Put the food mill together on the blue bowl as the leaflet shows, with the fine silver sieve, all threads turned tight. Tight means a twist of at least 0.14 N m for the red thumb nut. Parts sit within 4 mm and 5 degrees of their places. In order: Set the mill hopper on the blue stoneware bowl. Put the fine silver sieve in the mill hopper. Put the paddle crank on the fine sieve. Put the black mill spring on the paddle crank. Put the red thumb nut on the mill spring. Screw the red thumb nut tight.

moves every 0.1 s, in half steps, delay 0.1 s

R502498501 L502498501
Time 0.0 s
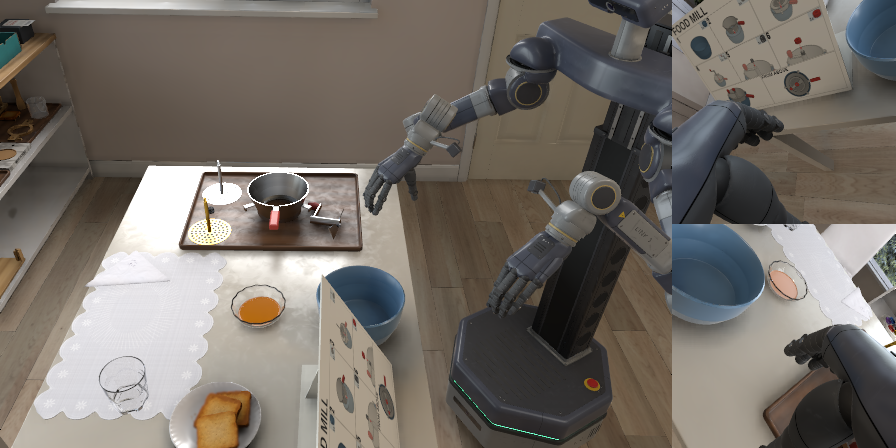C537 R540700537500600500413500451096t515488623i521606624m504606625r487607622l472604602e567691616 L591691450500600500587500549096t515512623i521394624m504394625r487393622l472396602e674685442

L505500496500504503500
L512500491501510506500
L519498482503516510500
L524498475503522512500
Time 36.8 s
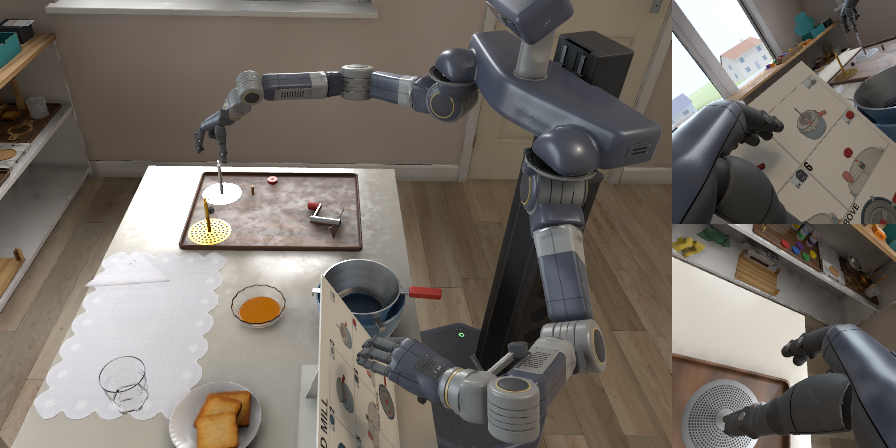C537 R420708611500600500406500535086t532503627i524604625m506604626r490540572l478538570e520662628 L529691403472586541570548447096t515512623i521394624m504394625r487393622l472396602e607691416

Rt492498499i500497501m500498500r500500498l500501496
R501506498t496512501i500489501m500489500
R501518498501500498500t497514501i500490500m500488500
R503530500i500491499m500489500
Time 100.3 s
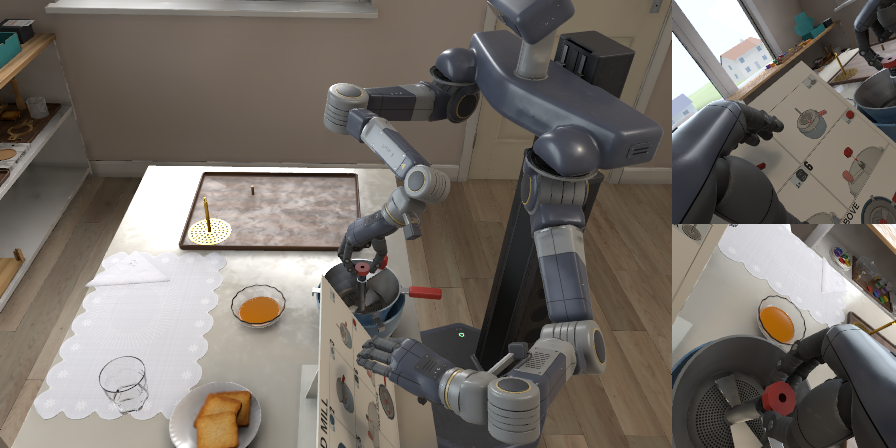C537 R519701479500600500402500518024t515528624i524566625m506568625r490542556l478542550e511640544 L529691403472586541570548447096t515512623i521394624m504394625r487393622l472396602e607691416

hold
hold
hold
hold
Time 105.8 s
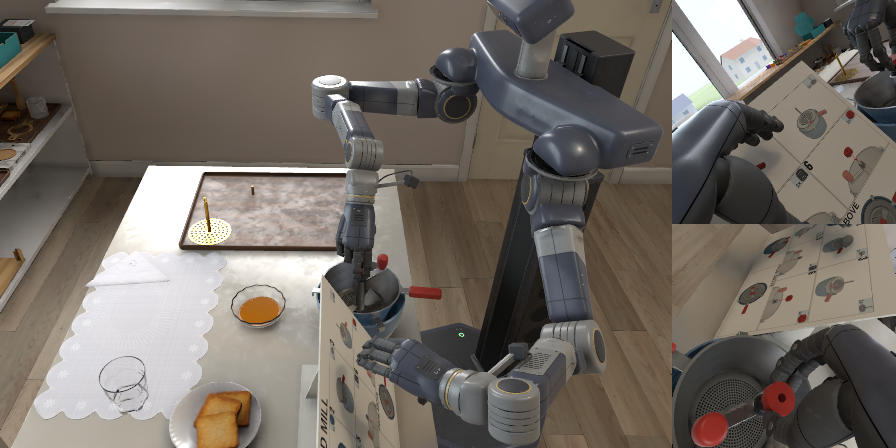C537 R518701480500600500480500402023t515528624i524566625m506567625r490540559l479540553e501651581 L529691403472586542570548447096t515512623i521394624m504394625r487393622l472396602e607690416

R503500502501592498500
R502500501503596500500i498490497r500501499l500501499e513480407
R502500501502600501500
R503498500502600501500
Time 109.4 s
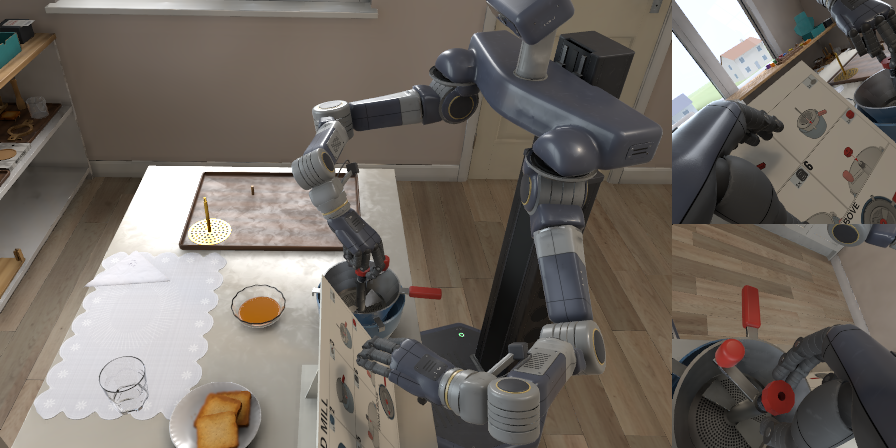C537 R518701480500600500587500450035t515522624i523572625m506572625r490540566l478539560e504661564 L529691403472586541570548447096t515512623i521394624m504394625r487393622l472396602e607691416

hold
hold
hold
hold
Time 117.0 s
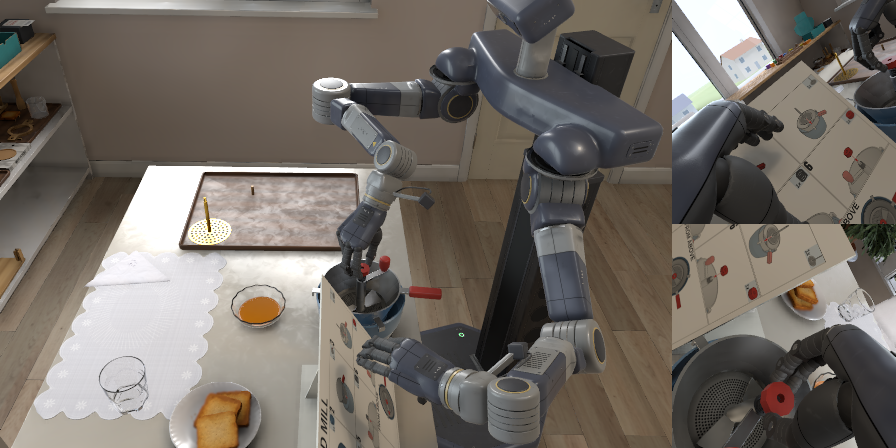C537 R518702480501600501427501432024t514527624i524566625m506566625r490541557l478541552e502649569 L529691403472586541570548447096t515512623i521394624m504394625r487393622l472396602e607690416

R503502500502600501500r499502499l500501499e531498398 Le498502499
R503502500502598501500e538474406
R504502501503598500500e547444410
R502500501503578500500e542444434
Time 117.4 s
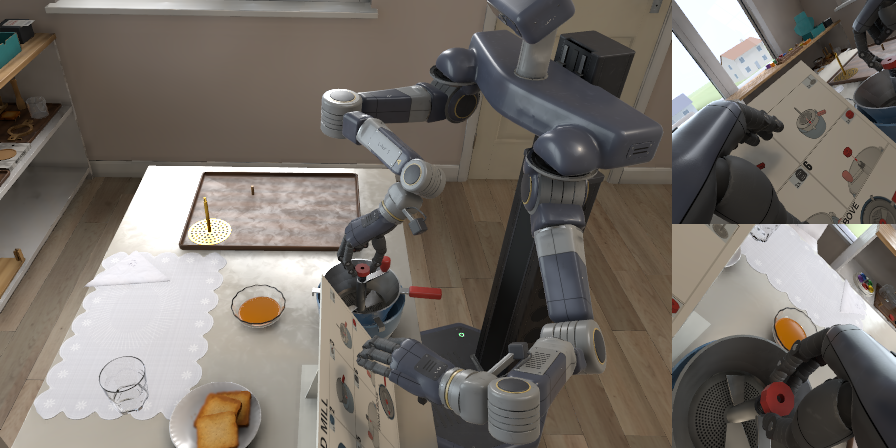C537 R518702479501600499400501500024t514527624i524566625m506566625r490543556l478542551e508646548 L529692403472586541570548447096t515512623i521394624m504394625r487393622l472396602e607691416

R502500501502538501500
hold
hold
R503500502
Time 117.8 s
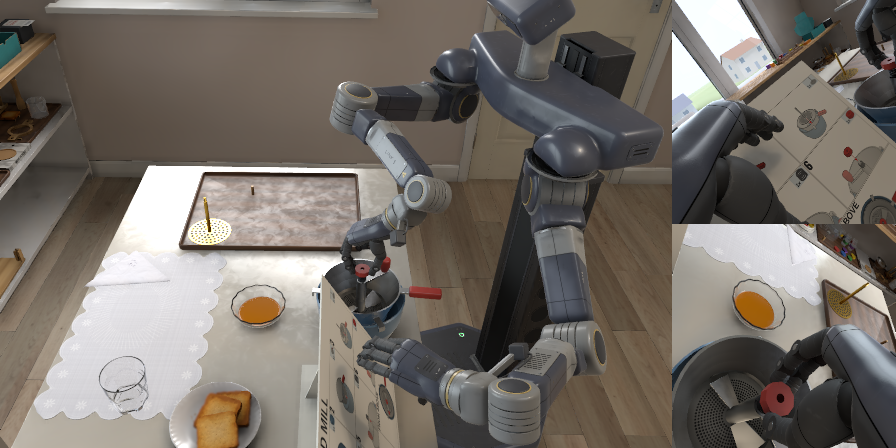C537 R518702479500600500406500535024t515527624i524566625m506565625r490543556l478542551e514639540 L529691403472586542570548447096t515512623i521394624m504394625r487393622l472396602e607691416

Rt502510498i499495499m500496499
R502498501501496498500t499500500i500499500m500500501e504486498
R503498502500492500500t500498500i500501500m500502500e504476501
R503498502502490501500t500498500i500503500m500503500e504478501
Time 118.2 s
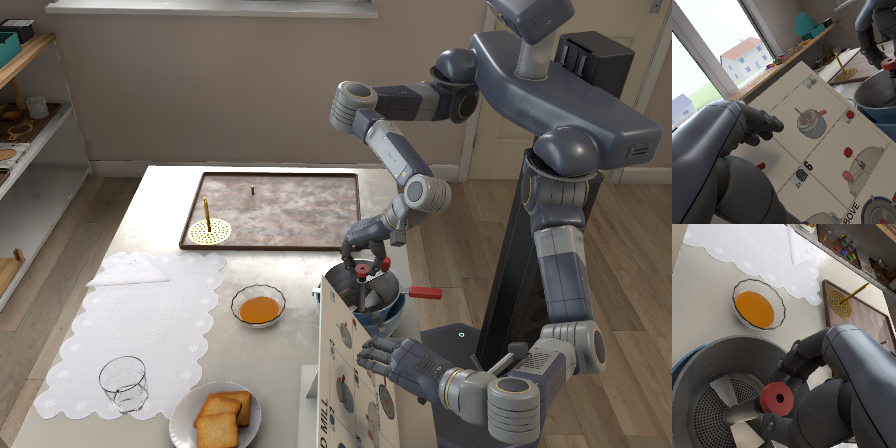C537 R518702479501600500406501534025t515526624i524566625m506566625r490543556l478542551e514637540 L529691403472586542570548447096t515512623i521394624m504394625r487393622l472396602e607691416

R503498502500472500500t500497500i500504500m500504500
R502498504500436500500t500497500m500503500e480482543
R501498506500412500500
R501498506500406500500m500501500r500499502l500499501
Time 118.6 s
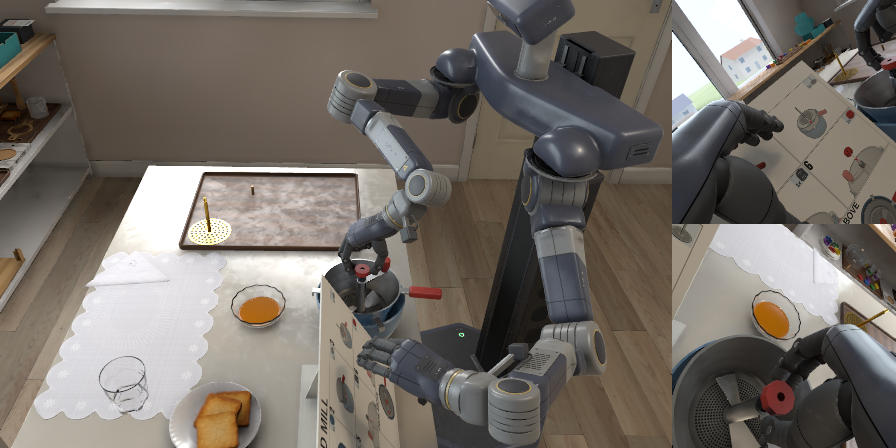C537 R519702479500600500400500508032t515523624i524571625m506570626r490543556l478542551e512633545 L529692403472586542570548447096t515512623i521394624m504394625r487393622l472396602e607691416

R499498504500404500500m500501500r500498504l500499503
R500498503500404500500r501497505l501498506
R502498504500406500500m501501500r500499506l501499504e479510592
R500498503498410499500
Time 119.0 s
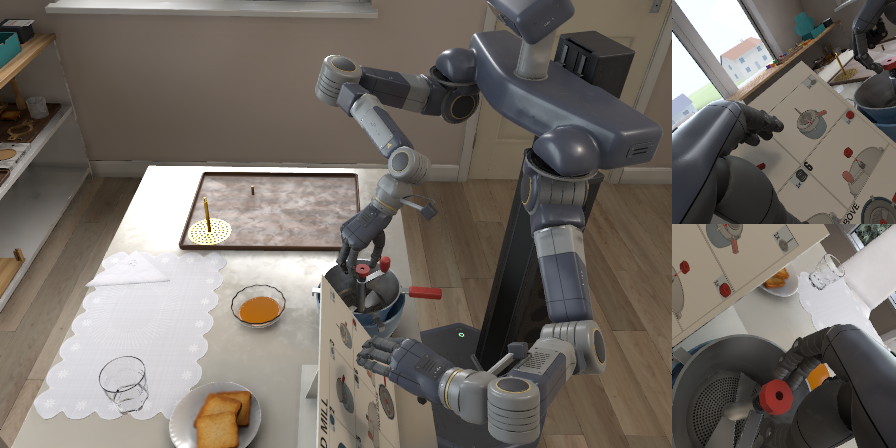C537 R518702480500600501421501439034t515522624i524571625m506571625r490541559l478541554e505633564 L529691403472586542570548447096t515512623i521394624m504394625r487393622l472396602e607691416

R500498503498416499500r500500504l500500502e490520570
R499498502498422499500i499500500r500500502
R499498502498428499500r500500502
R499500502500430500500r500500501l500500501
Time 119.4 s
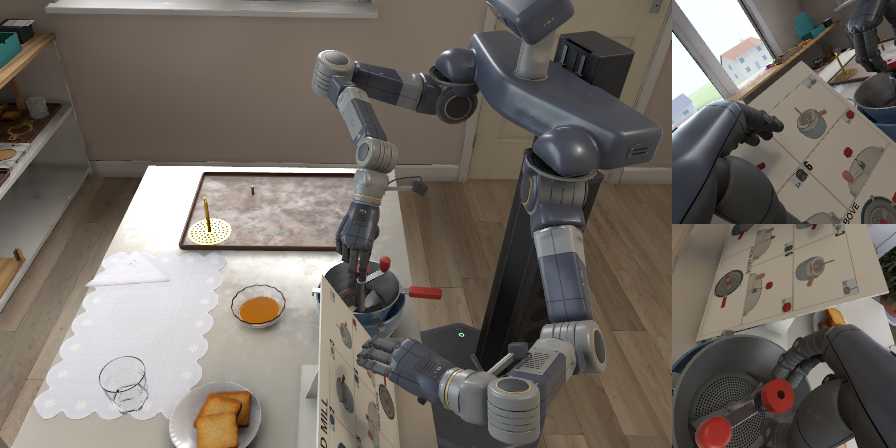C537 R518701480500600501473501404035t515522624i524572626m507572625r490540564l478540557e503637579 L529691403472586542570548447096t515512623i521394624m504394625r487393622l472396602e607691416

R499500502500428500500
R500498503500426500500e497592488
R500500503500420500500r500500501l501500501
R500502503500412500500
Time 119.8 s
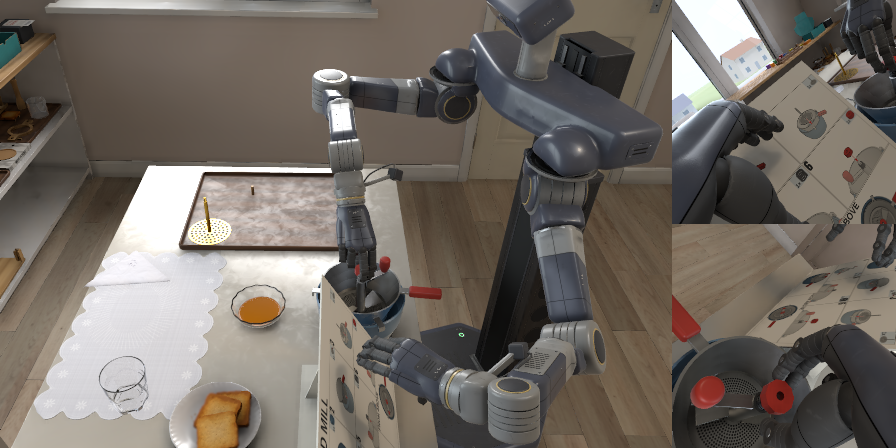C537 R518701479500600501527501404035t515522624i523572626m507572625r490540565l478540558e501652581 L529691403472586542570548447096t515512623i521394624m504394625r487393622l472396602e607691416

R499500502499406502500
R502498501499406502500l500499501e511508418
R502498501500436500500
R500498503
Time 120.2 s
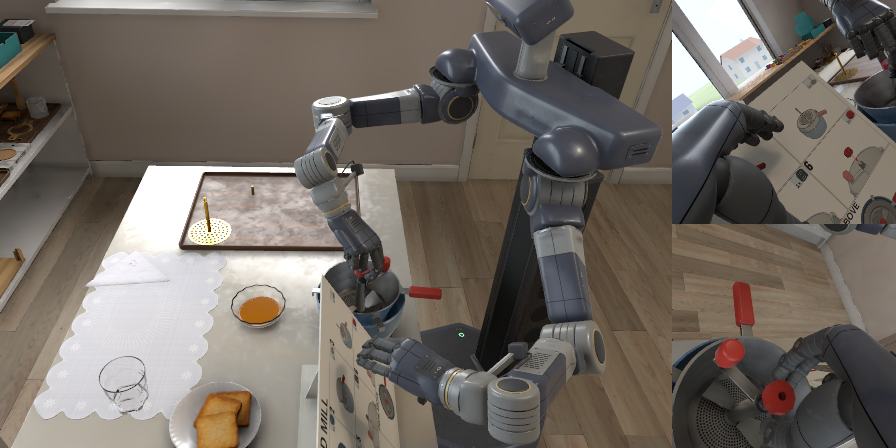C537 R518701479500600500582500443035t515522624i523572626m507572625r490540566l479540559e503660567 L529691403472586542570548447096t515512623i521394624m504394625r487393622l472396602e607691416

R501500506499496502500
hold
Rt500502500i500497500m500497500
R500500500500504500500t500511500i500489500m500489500
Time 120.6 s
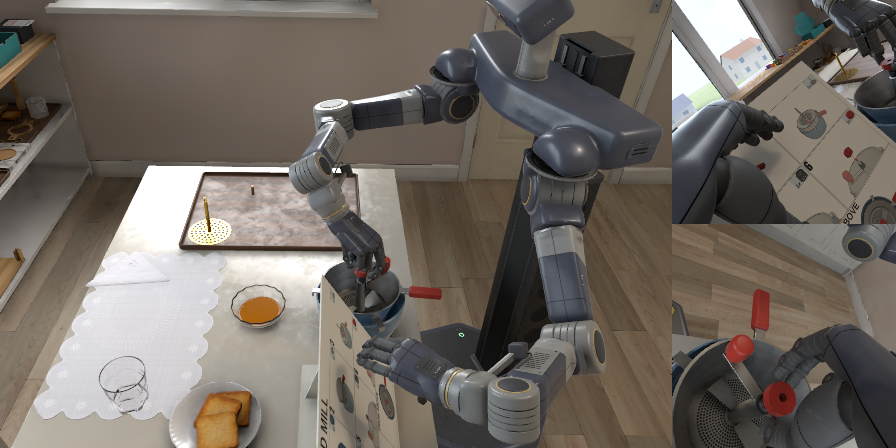C537 R518701480500600500588500452035t515522624i523572626m507572625r490540566l478539560e504659564 L529691403472586541570548447096t515512623i521394624m504394625r487393622l472396602e607691416

R500500500500506500500t500512500i500488500m500491500
R500498503502508501500t500501500i500500499m500499499
R500500503502510501500t501506498i500500499m499498498r500500499l501500499
R500502503499538502500t502514495i499496497m499494496r500500497l501500497e494498535
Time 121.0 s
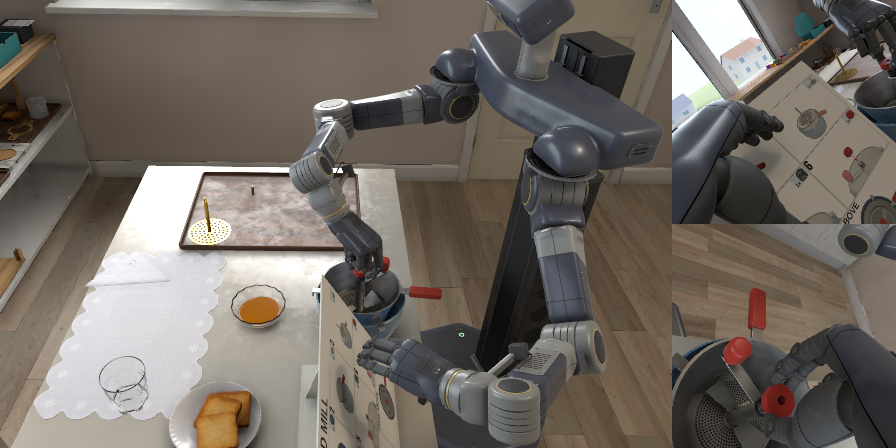C537 R518701479500600500586500449025t515526625i524565626m507567626r490540566l478539560e503659565 L529691403472586542570548447096t515512623i521394624m504394625r487393622l472396602e607691416

R502500504499574502500t502518494i499492497m499491496
R502500507500590500500r500500497e492486574
R502498507498590499500t502518495i499490498m500489497r500500497l501500498
R502498504498584499500l501501498e497454540
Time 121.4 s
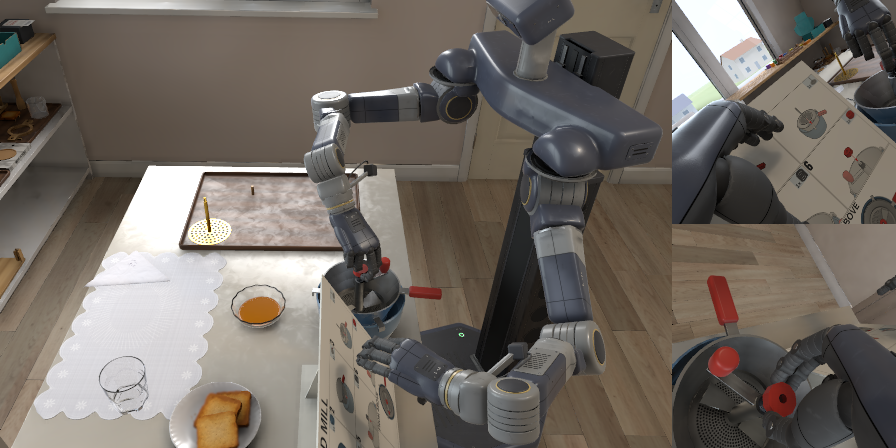C537 R517702480499600501553501416024t515528624i524566624m506568625r490540563l479539557e502658576 L529691403472586542570548447096t515512623i521394624m504394625r487393622l472396602e607691416

R503500502500578500500r500500497l501501498
R504500505500574500500r500500497l500500498e500460503
R504500505500576500500
R502500504500578500500r500501497l500500498
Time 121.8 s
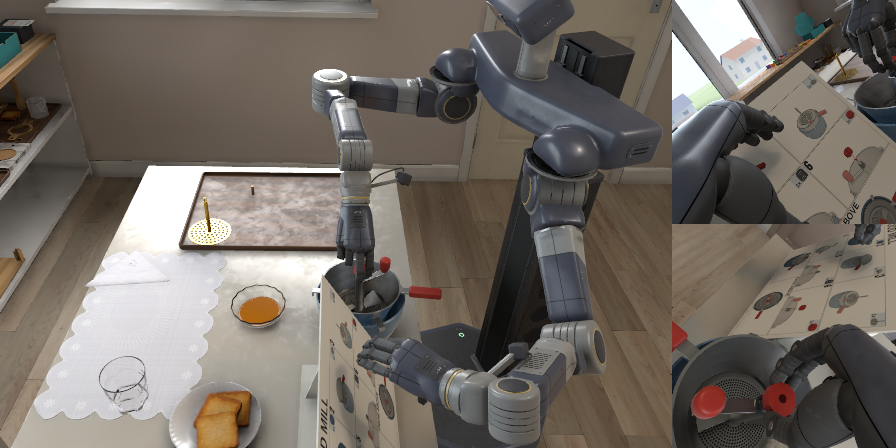C537 R518702480500600501496501400023t515528624i524565625m507568625r490540560l479540554e501648582 L529691403472586542570548447096t515512623i521394624m504394625r487393622l472396602e607690416

R503500502500582500500
R502502501502590501500e506482429
R502502501502596501500r499501499l500501499
R503500502500598500500e519492402
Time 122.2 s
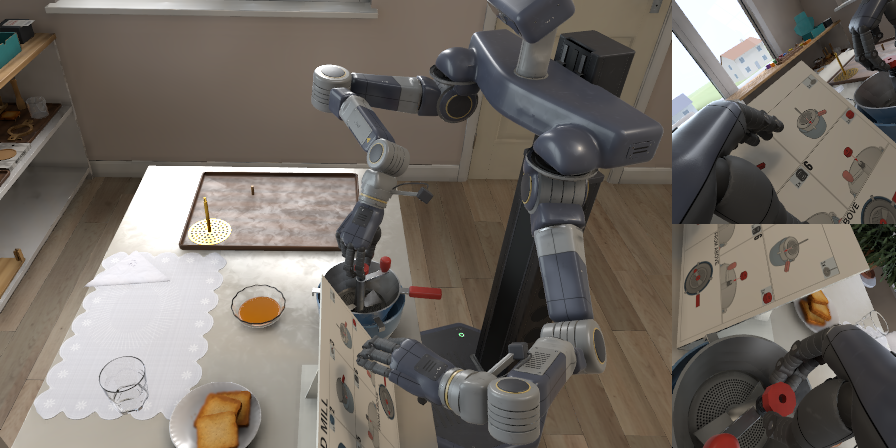C537 R518702480500600500439500421023t515528624i524565625m507568625r490541557l479540552e502643573 L529692403472586542570548447096t515512623i521394624m504394625r487393622l472396602e607691416

R503500502500598500500
R503500502503598500500r500501499l500501499e529504404
R503500502503598500500e537498408
R503500502503596500500e545468416
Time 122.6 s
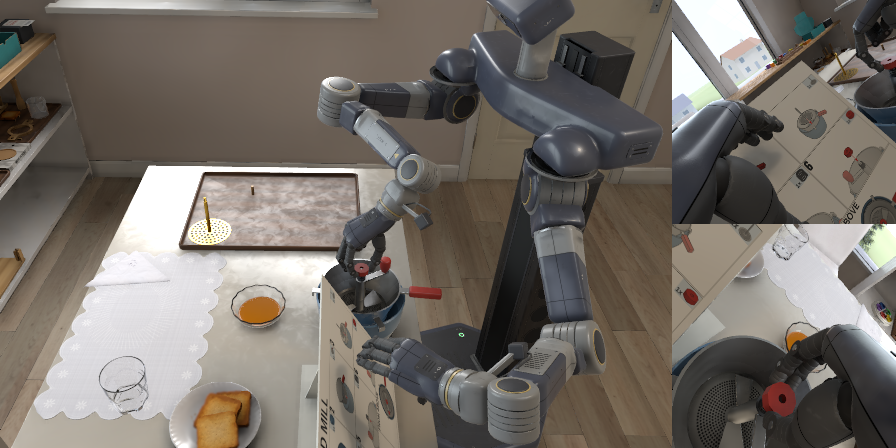C537 R518702479501600499401500483023t515528624i524565625m507567625r490542557l478541551e507642553 L529691403472586541570548447096t515512623i521394624m504394625r487393622l472396602e607691416

R503500502503574500500e541458438
R503498502500536500500
hold
hold
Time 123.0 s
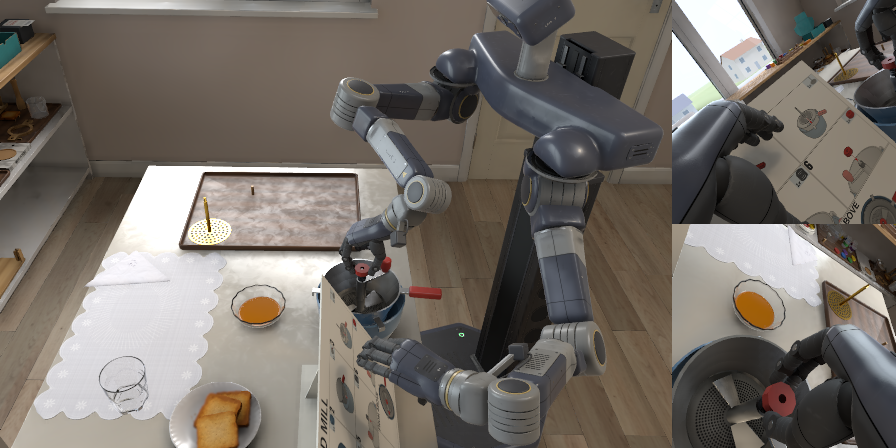C537 R518702479500600500406500534023t515528624i524565625m507567625r490542556l478542551e514636540 L529692403472586542570548447096t515512623i521394624m504394625r487393622l472396602e607691416

hold
R503498502500496500500t501512497i499494499m500493498e502490501
R503498502500494500500t500503500i500499500m500498500e504486498
R502498504500492500500t500499500i500501500m500501500e503482502
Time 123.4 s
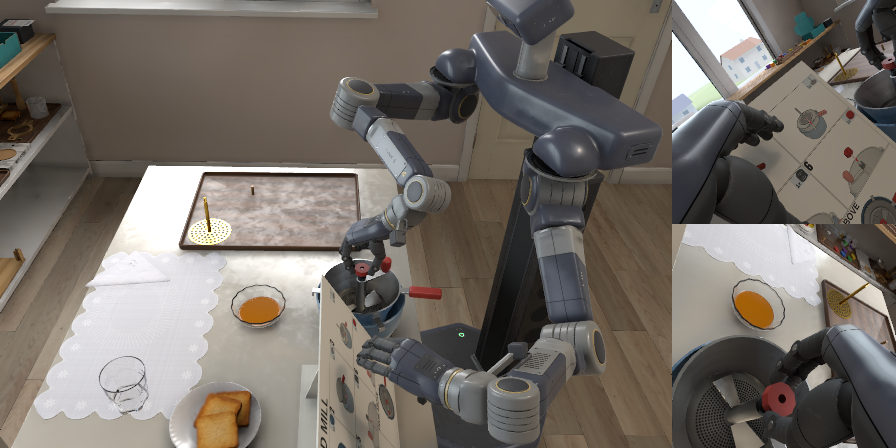C537 R518702479500600500406500534024t515528624i524565625m507567626r490542556l478542551e514635540 L529691403472586542570548447096t515512623i521394624m504394625r487393622l472396602e607691416

R502496504500486500500t500498500i500502500m500502500e501482506
R500496503500454500500t499497500i500503500m500504500
R499498504500420500500t499497500i500503500m500504500
R501498506500406500500t499497500
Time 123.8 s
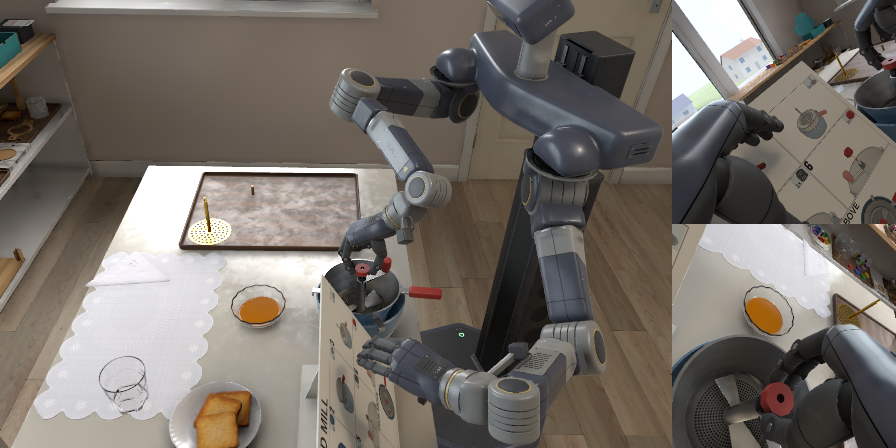C537 R518701479500600501401500516029t516525624i525568626m507570626r490542556l478542551e513632543 L529691403472586542570548447096t515512623i521394624m504394625r487393622l472396602e607691416

R501498506498404499500i500502500m500501500r500499502l500499501e468492589
R502500504498404499500i499502500r500497503l501497503
R502500504500404500500r500499506l501498505e475504596
R500498503498408499500m500499499r500499504
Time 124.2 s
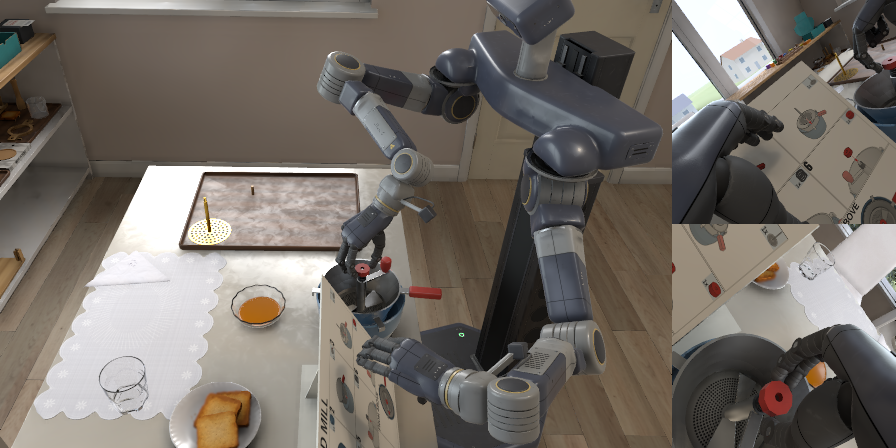C537 R518702480500600501416501446034t515522624i524571626m507573626r490541558l478540552e506630562 L529691403472586542570548447096t515512623i521394624m504394625r487393622l472396602e607691416

R500498503498414499500r500500503l500500502e487518573
R499498502497422500500r500500502l500500502
R497498500497428500500r500500502
R499498502500430500500r500500502
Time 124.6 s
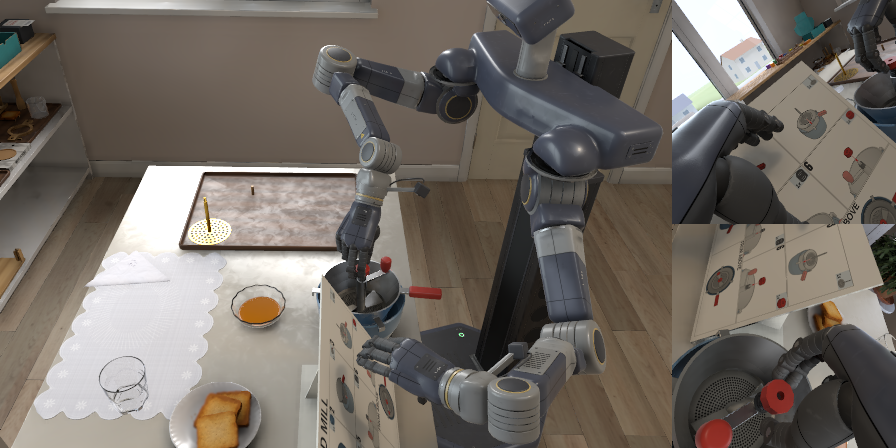C537 R518701480500600501466500406035t515522624i524572626m507572625r490540562l478539556e503633578 L529691403472586542570548447096t515512623i521394624m504394625r487393622l472396602e607691416

R499498502500428500500r500500502l500500502
R500500503500428500500r500500502e492594501
R499500504500424500500r500500502e498614483
R499500504500414500500l501500501
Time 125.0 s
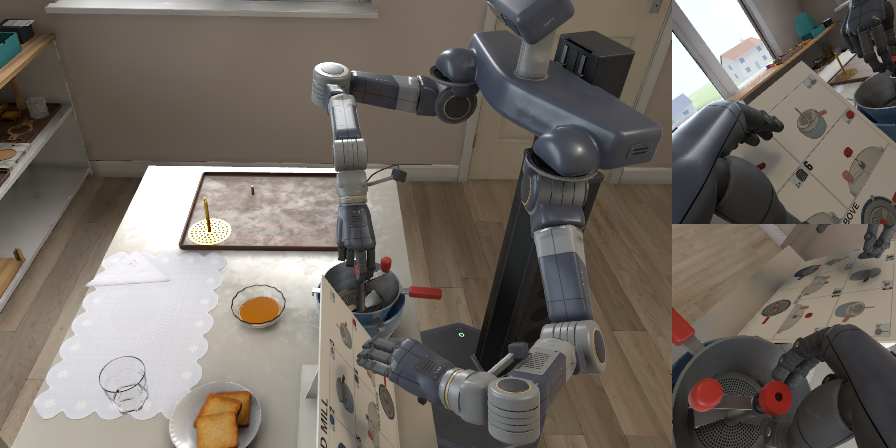C537 R518701480500600500519500402035t515522624i524572626m507572625r490540565l478539558e501648582 L529691403472586542570548447096t515512623i521394624m504394625r487393622l472396602e607691416

R500500503500418500500
R502500501499452502500
R502500501499484502500m499500500
hold
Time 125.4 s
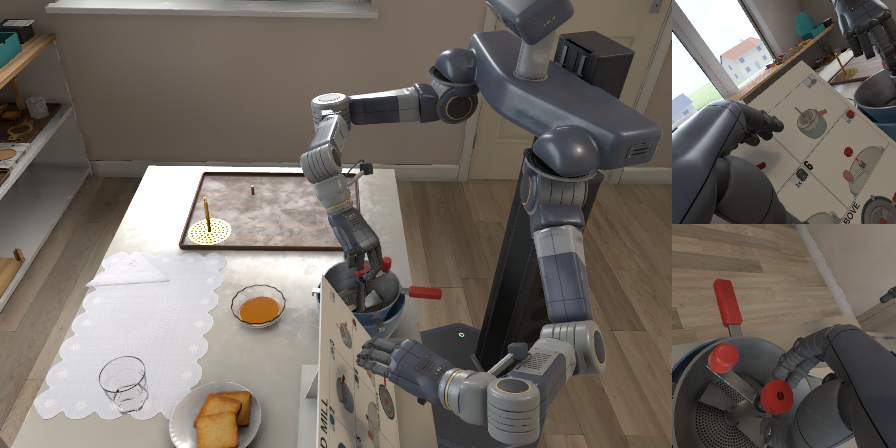C537 R518702480500600500566500425035t515522624i524572626m507572625r490540566l479539559e502660574 L529692403472586542570548447096t515512623i521394624m504394625r487393622l472396602e607691416

R502498504
R502498501500502500500t500506500i500493500m500495500
R502500501500504500500t500512500i500487500m500489500
R503500502500508500500m500489500
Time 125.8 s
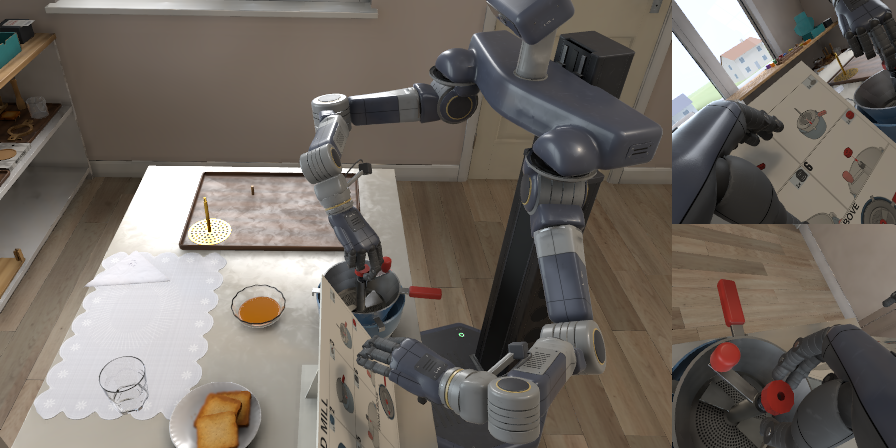C537 R518701480500600500566500425033t515523624i524571626m506571625r490540566l479539559e502660573 L529691403472586542570548447096t515512623i521394624m504394625r487393622l472396602e607691416

R502500504502508501500t501502499i500499499m500501499
R502502504502518501500t502510496i499498497m500499497r500500498l500500498
R502502504500552500500t503518493i498494496m500495496r500500497
R502500504499580502500t503519494i498492497m500493497l501500497
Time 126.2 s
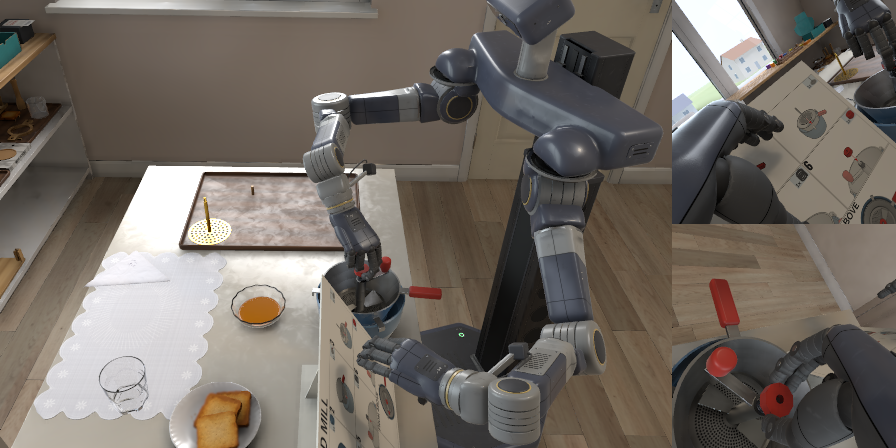C537 R518702480500600501560501420026t514526624i524567626m506568625r490540566l479539559e502660575 L529691403472586542570548447096t515512623i521394624m504394625r487393622l472396602e607691416

R502498504499584502500i498490498m500491498r500500497e497458538
R505498504498578499500r500500497l501501497
R504500501498576499500e498482499 Le500498497
R503500502501580498500r500500497l500500498e500528480
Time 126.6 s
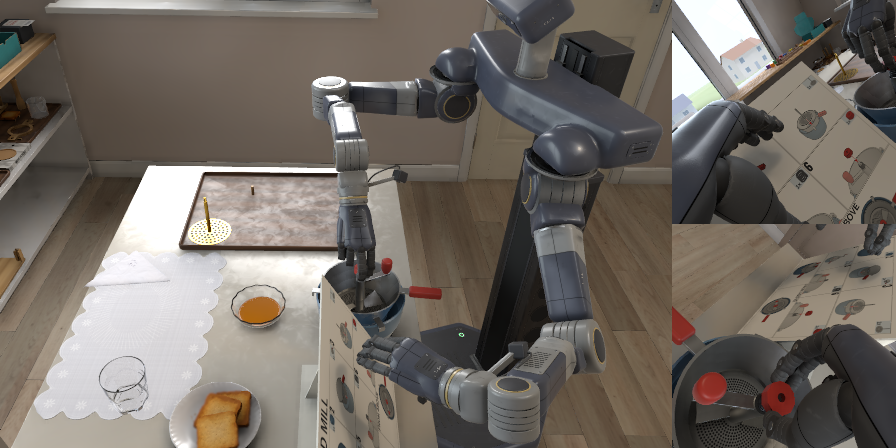C537 R518702480499600500504500400024t515528623i523567625m506568625r490540562l479539556e501652583 L529691403472586542570548447096t515512623i521394624m504394625r487393622l472396602e607690416

R503500502500582500500r500500497l500500498e503552460
R502500501500556500500
hold
Rr500501498l500501498
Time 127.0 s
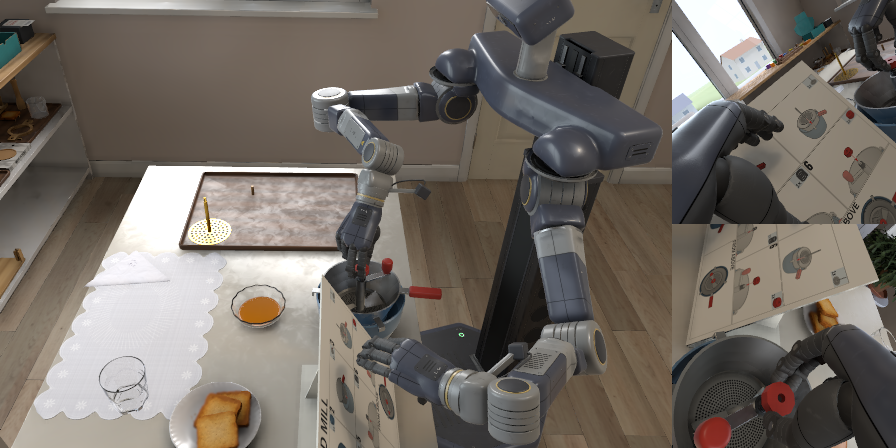C537 R518702480500600500454500411024t515528624i523566625m506568625r490540559l479540553e502658577 L529691403472586542570548447096t515512623i521394624m504394625r487393622l472396602e607690416

hold
hold
Rr499501499l500501499
R502500504
hold
Rt502517495r500502499
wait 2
R502502504t503525492i499487496m499488495
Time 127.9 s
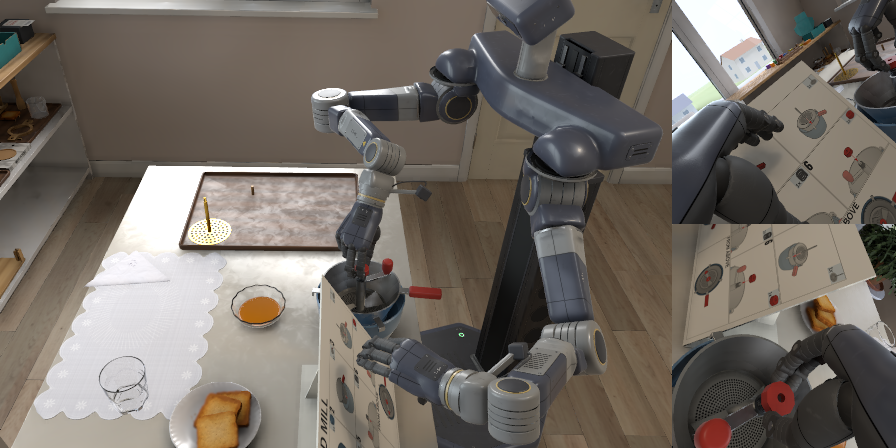C537 R518702480500600500452500412024t515528624i523567625m506567625r490543556l478542551e502658577 L529691403472586542570548447096t515512623i521394624m504394625r487393622l472396602e607691416

R502508504t503530489i498484495m499485494
R502512504t503531488i498483494m499484493
R502516504
hold
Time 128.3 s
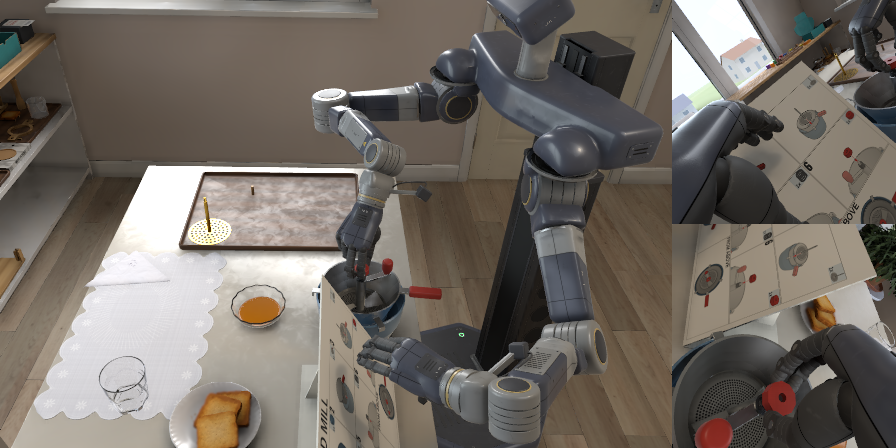C537 R518702480500600500452500412023t515529624i524566625m505567624r490543556l478542550e502659577 L529691403472586541570548447096t515512623i521394624m504394625r487393622l472396602e607690416

hold
R501516506
hold
R501514506501514498500
R504516505503542500500
R504516505503562500500
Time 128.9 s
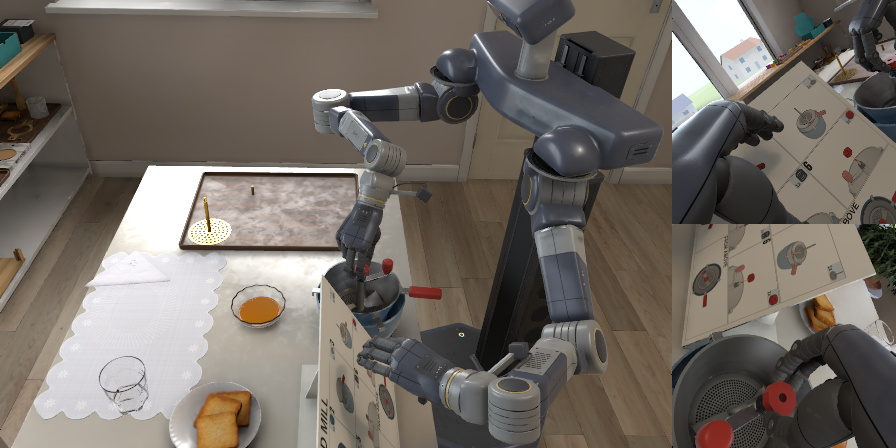C537 R518702480500600499449499414022t515528624i524565625m505566624r490543556l478542550e502659576 L529691403472586542570548447096t515512623i521394624m504394625r487393622l472396602e607690416

R502514504501568498500
R502514504501570498500
R502514504503574500500t506531487m501485495
R502512504503566500500
